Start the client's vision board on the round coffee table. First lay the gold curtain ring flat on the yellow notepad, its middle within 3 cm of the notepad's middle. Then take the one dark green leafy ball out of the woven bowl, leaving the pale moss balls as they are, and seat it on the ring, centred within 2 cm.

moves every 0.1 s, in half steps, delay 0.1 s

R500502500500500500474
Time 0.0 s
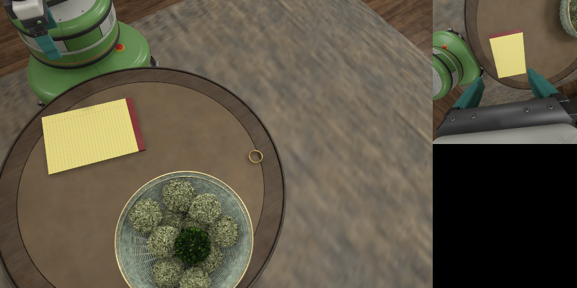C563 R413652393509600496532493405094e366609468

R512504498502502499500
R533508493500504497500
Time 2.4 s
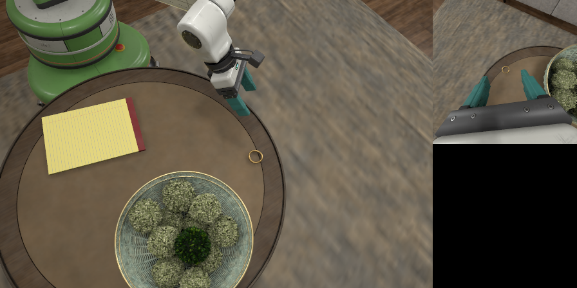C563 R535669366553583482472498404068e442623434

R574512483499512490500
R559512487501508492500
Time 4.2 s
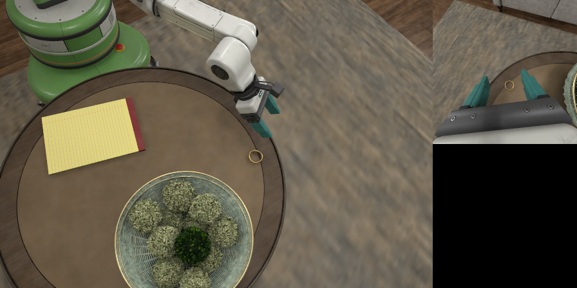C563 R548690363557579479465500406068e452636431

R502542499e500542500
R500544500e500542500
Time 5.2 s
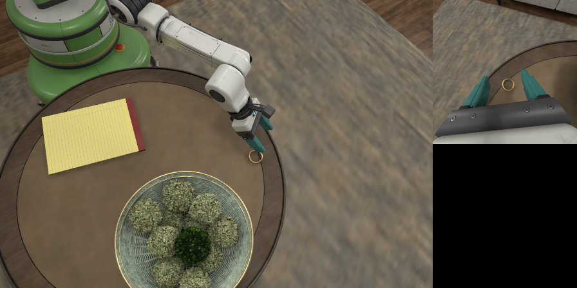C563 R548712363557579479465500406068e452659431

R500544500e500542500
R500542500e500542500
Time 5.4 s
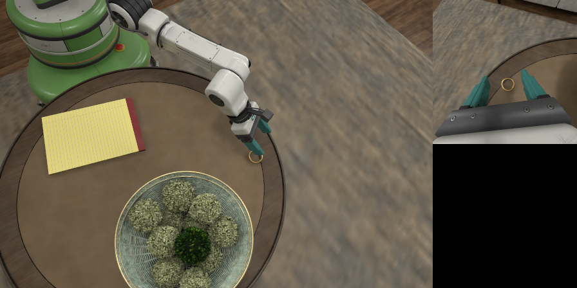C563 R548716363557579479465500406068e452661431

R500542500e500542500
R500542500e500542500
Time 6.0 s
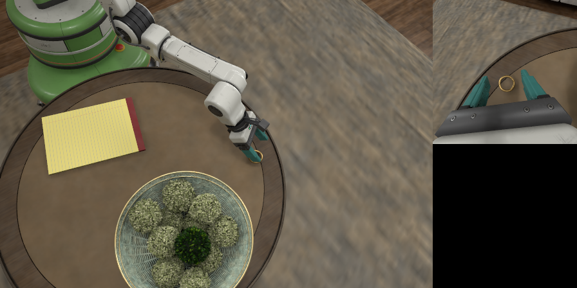C563 R548728363557579479465500406068e452676431

hold
hold
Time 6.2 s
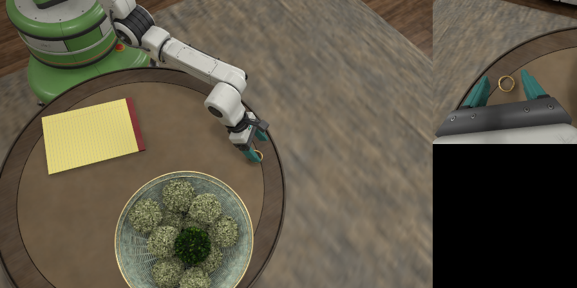C563 R548728363557579479465500406068e452677431

hold
hold
R503520500
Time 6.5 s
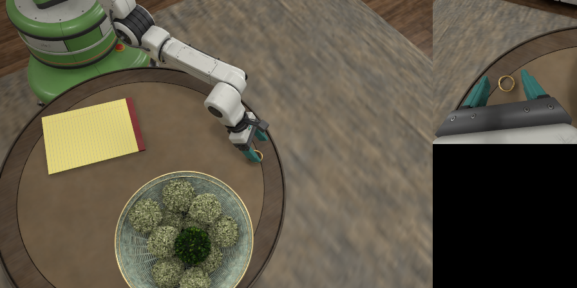C563 R548728363557579479465500406068e452677431

R504536502
R504546502
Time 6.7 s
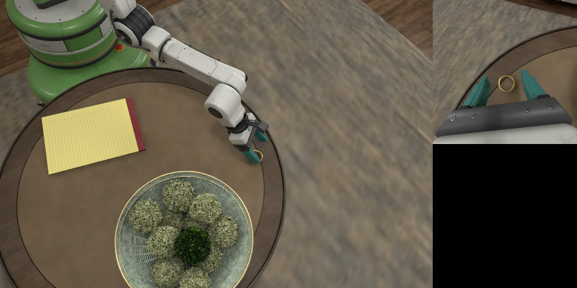C563 R548732363557579479465500406068e452676431

R504546502
R503542500
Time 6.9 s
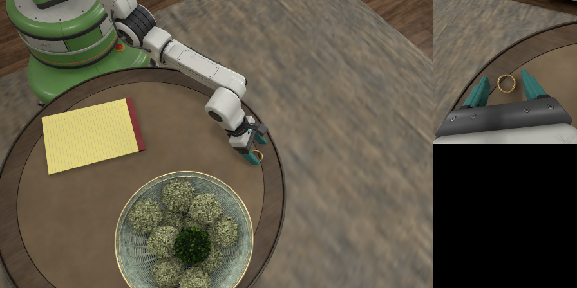C563 R549737363557579479465500406068e453676431

R500534500
R500524500
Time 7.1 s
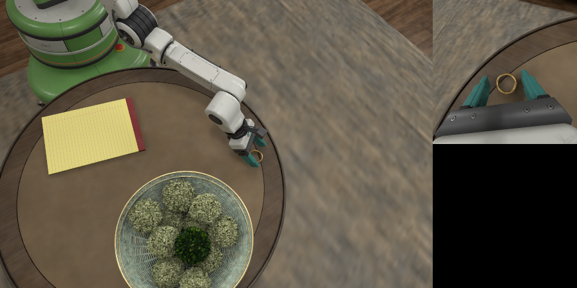C563 R549740363557579479465500406068e454675430

R500516500
hold
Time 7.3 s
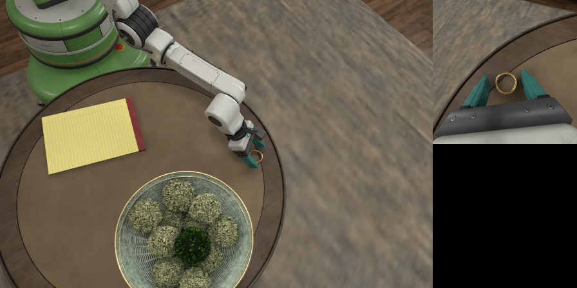C563 R549741363557579479465500406068e454675430

hold
R500508500500500500475
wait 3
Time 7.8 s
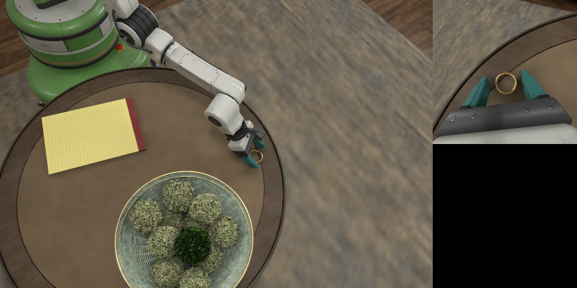C563 R549741363557579479465500406068e454675430

hold
hold
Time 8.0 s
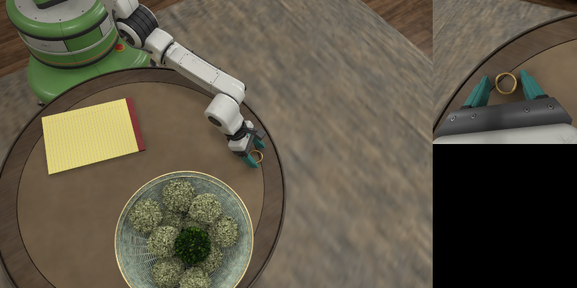C563 R549741363557579479465500406056e454675430

hold
R501508502500502500493
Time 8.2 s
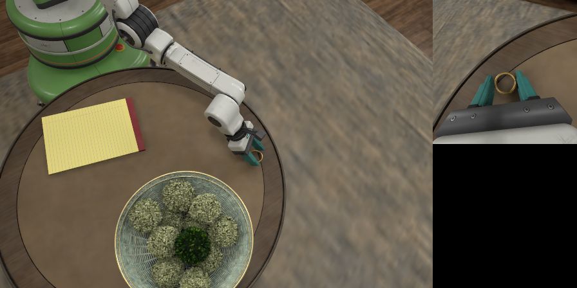C563 R549741363557579479465500406047e454675430

R501506502
R500498500
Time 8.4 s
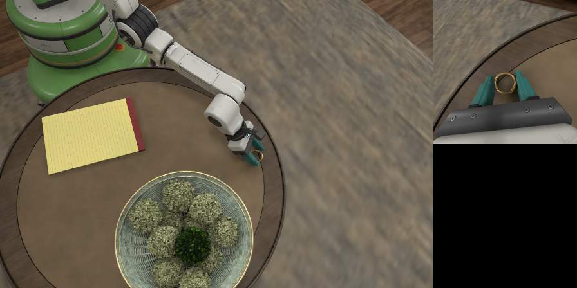C563 R549741363557579478465500406047e454675430

R500486500
R497468500
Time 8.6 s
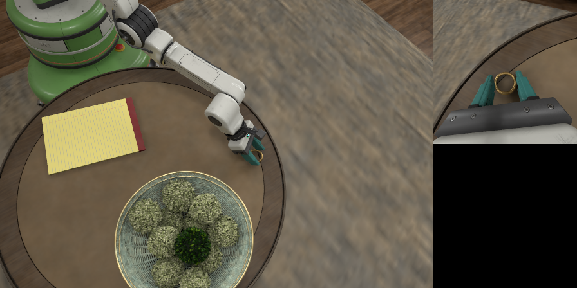C563 R549741363557579478465500407047e454675430

R490458501
R481450503
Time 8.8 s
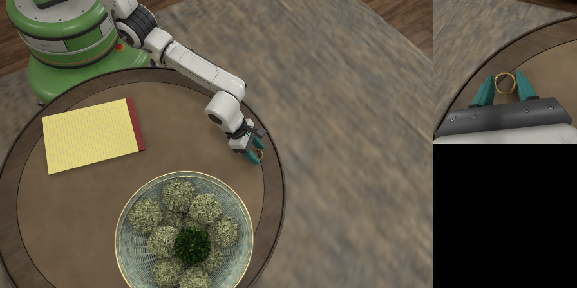C563 R548737363557579478464500407047e452677432

R474450503
R473458502
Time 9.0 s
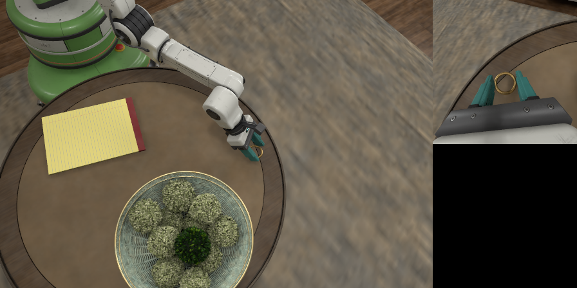C563 R546731364557579478464500407047e448678433

R476468502
R486482502
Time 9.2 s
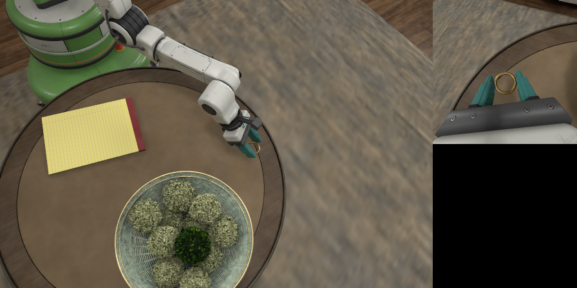C563 R543726364557579478464500407047e446679434

R494496499
hold
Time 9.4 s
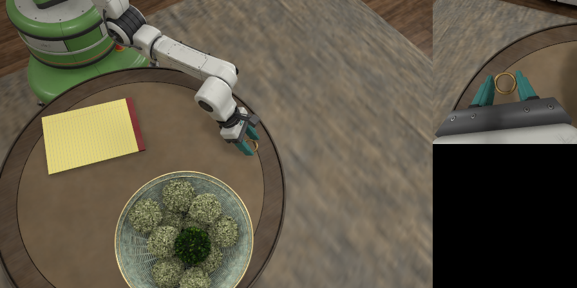C563 R541725364557579478464500407047e445679434

hold
hold
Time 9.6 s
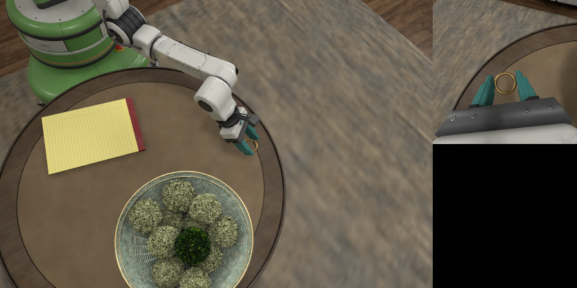C563 R541725364557579478464500407047e445679434

hold
hold
R503504500
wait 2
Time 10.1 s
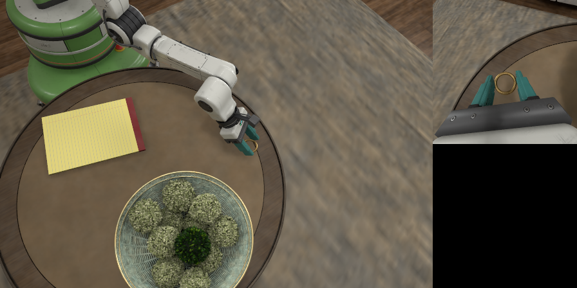C563 R541725364557579478464500407047e445679434

hold
R476502502500502500500
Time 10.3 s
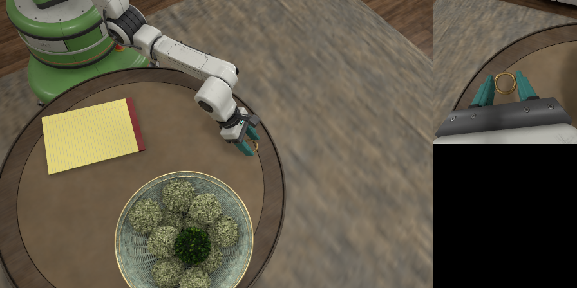C563 R542725364557579478464500407047e445679434

R453502503501506502500
R453502503500508500500
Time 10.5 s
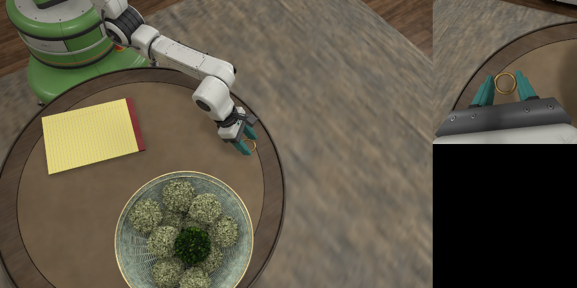C563 R536725364556579477463500407047e441681435

R464500504500508500500
R469502503500508500500
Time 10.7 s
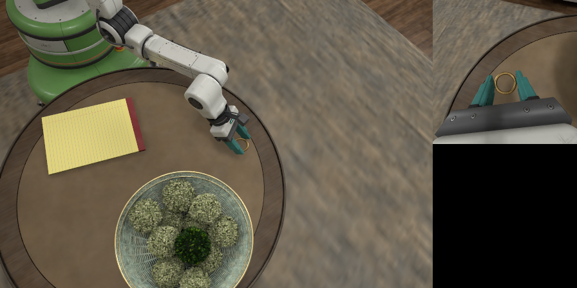C563 R533725365556579476460500408047e439681436

R469502503500506500500
R470502504500506500500e483506517
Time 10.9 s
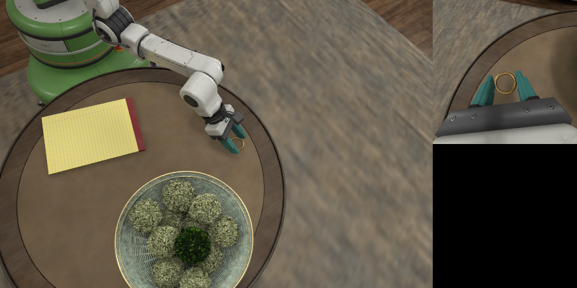C563 R530725365555579474458500409047e436682437

R470502504500506500500e488504523
R474502503500506500500e492502522
